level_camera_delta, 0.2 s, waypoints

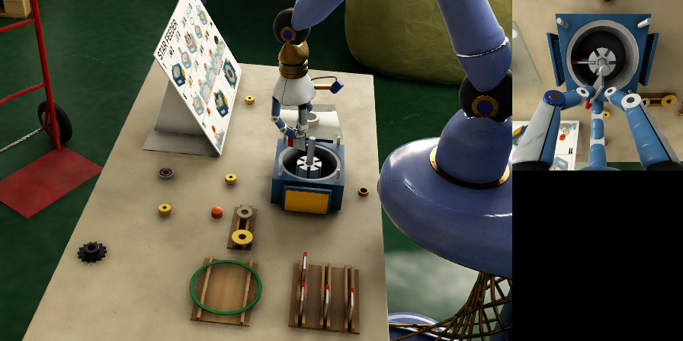R 122 843 1228, 11 99 -2, -59 5 -81, 1, tips 0 -12 145, 3 3 144, -8 4 143. Base. Camera 980, 3 61 79, 100 -4 0

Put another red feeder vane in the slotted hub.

R500516508501500500499t500511494i485491489m513493492 B500500500
